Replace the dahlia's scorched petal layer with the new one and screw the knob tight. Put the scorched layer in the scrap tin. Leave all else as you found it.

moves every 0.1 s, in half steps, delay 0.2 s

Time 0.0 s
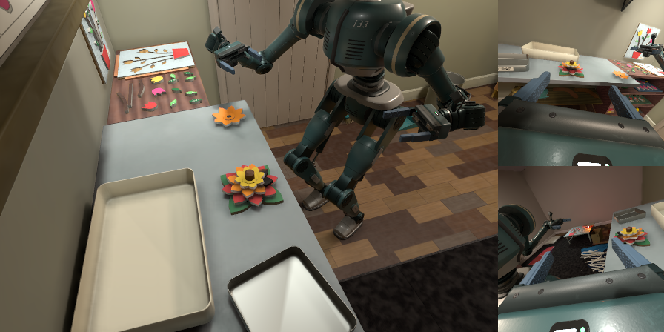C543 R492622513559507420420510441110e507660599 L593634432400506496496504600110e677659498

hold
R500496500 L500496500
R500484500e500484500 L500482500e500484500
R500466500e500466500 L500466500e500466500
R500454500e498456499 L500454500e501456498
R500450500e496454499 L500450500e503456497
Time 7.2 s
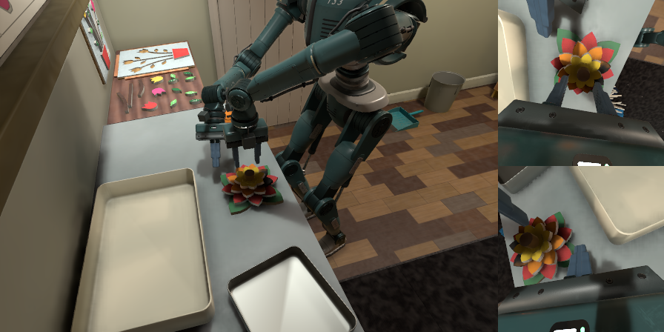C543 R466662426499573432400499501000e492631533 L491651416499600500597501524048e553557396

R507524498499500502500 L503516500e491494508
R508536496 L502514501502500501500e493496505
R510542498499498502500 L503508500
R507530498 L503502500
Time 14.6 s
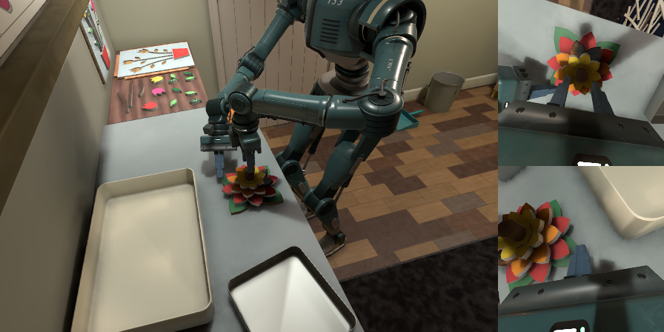C543 R467673426499572431400499500000e496633533 L492655416500600500527500404040e562595390

L500530500
L500522500
L500514500
hold
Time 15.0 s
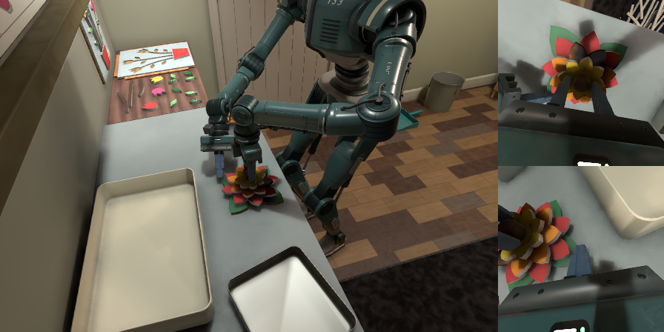C543 R467674425499572431400499500000e496634533 L493663416500600501527501404040e563599391

hold
L498500499501500498486
hold
L500500500500500500500
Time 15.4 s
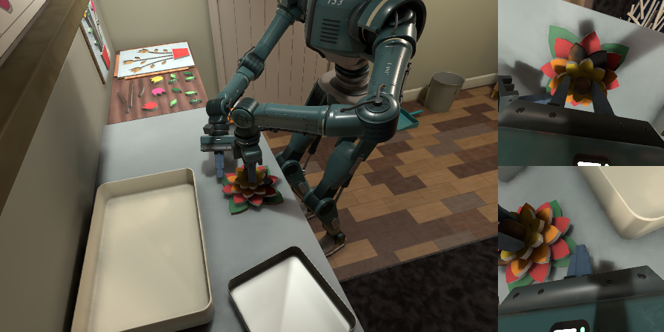C543 R467674425499572431400499500000e496634533 L493664417500600501527501404040e563600391

hold
L499500502500492500500
L497500500500456500500
L498500499500416500500
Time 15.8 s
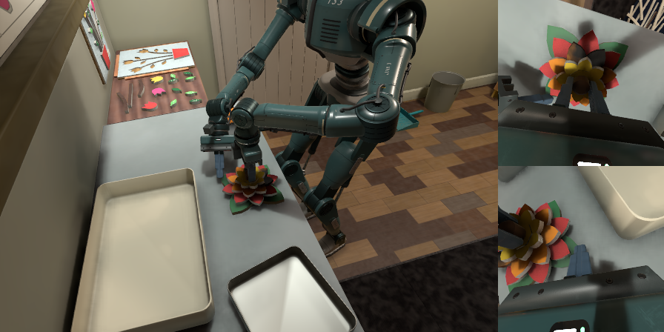C543 R467673425499572431400499500000e496634533 L493664416500600501528501404029e563600391

L498500499500396500500
L498500499500394500500
L498500499500394500500
L498500499500394500500
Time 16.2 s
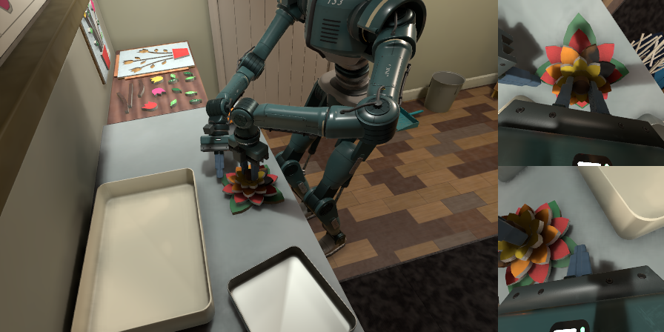C543 R467674425499572431400499500000e496634533 L493664416500600501579500438029e563601391

L500500500500392500500
L500500500498392499500
L500500500498394499500
L498500499500394500500
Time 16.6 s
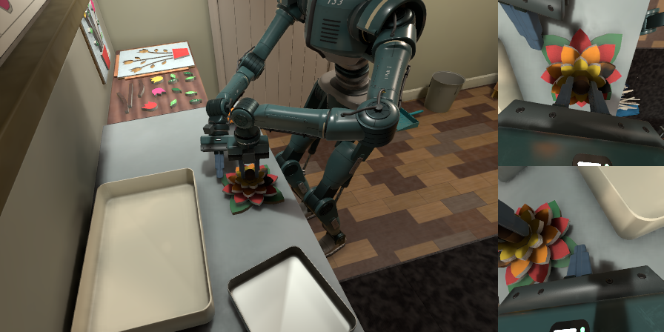C543 R467674425499572431400499500000e496634533 L493664416500600501599500514029e564603392

L500500500500394500500
L500500500500392500500
L500500500500392500500
L500500500501394498500
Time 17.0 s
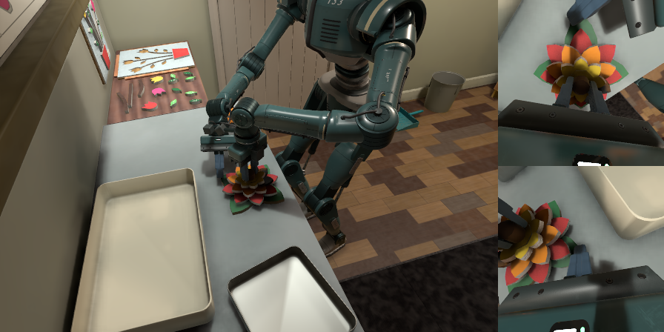C543 R467674425499572431400499500000e496634533 L493664416500600501559500581029e564606392

L498500499501394498500
L500500500500394500500
L500500500500392500500
L500500500500392500500
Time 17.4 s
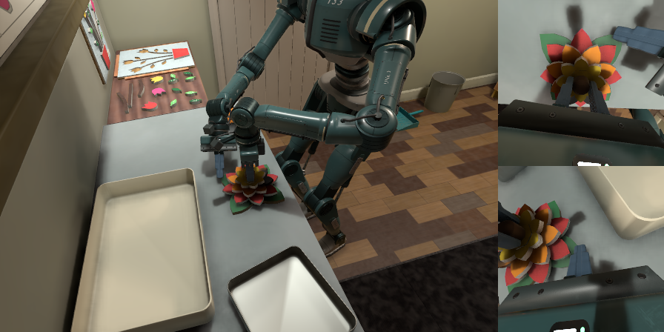C543 R467673425499572431400499500000e496634533 L493664416500600500482500598029e564608393

L498500499501394498500
L498500499502394501500
L500500500502392501500
L500500500502392501500
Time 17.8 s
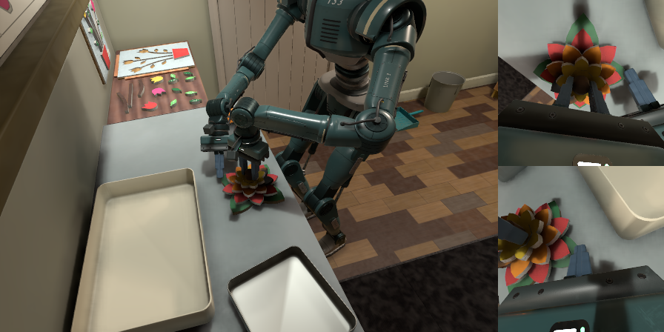C543 R468673425499572431400499500000e496634533 L493664416500600500417500555029e564611395

L499500502501394498500
L499500502501394498500
L500500500500394500500
L500500500500400500510
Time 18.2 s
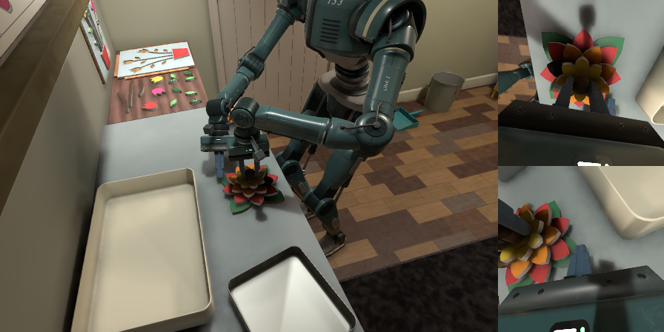C543 R468674425499572431400499500000e496634533 L493664416501600500402501478029e565615396

L498500499500434500509
L498500499500472500500
L500502500500502500500
L500502500502524501500
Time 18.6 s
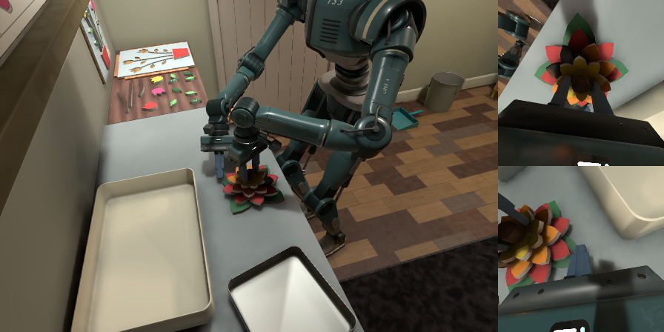C543 R468674425499572431400499500000e496634533 L493664416500600500432500427038e565618398

L500500500502560501500
L498500499500592500500
L498500499500608500500
L498500499500610500500
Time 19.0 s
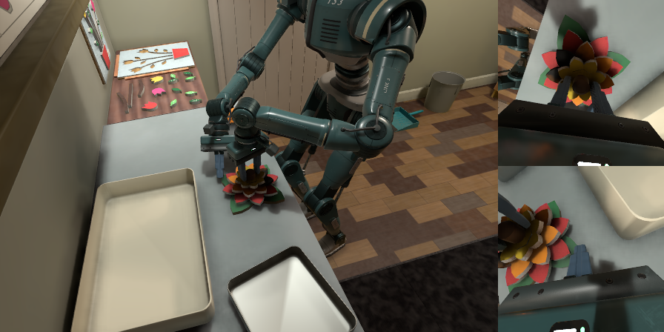C543 R468674425499572431400499500000e496634533 L493664417500600501413500451038e565617397

L500502500500610500500
L500502500500612500500
L500500500500612500500
L498500499502610501500
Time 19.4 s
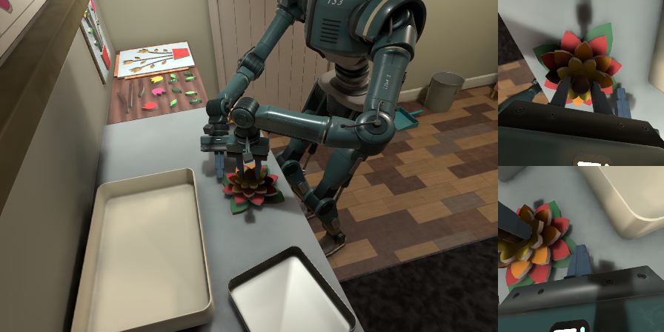C543 R468674425499572430400499500000e496634533 L493664416500600500405500532038e565613396

L498500499502610501500
L500500500500612500500
L500500500500612500500
L498500499500610500500
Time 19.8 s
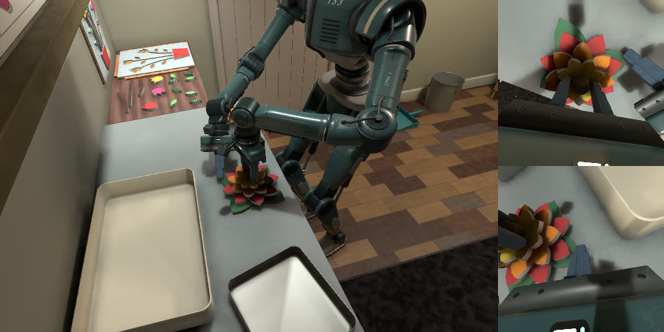C543 R468674425499572431400499500000e496634533 L493664417500600501460499592038e565610394

L498502499500610500500
L498502499500610500500
L500502500500610500500
L500500500500612500500
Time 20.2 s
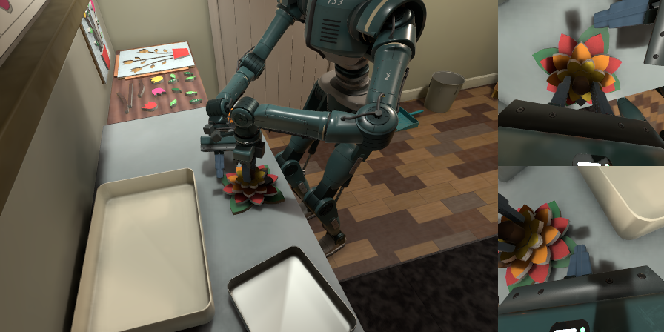C543 R468674425499572430400499500000e496634533 L493664417500600500542500591038e564607393

L498500499501612498500
L498500499501612498500
L500500500502610501500
L500502500502610501500
